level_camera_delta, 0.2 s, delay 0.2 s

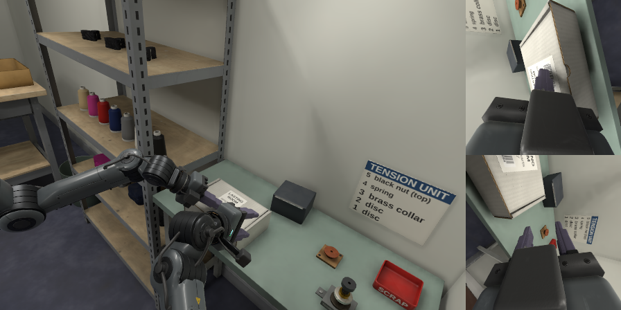R 79 489 490, 60 50 63, 34 -87 37, 47. L 0 544 617, 81 59 8, -58 81 -6, 0. Base. Camera 1440, 4 51 86, 100 -9 0

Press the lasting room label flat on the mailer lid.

R528491474500500500525 L441455499498490498540
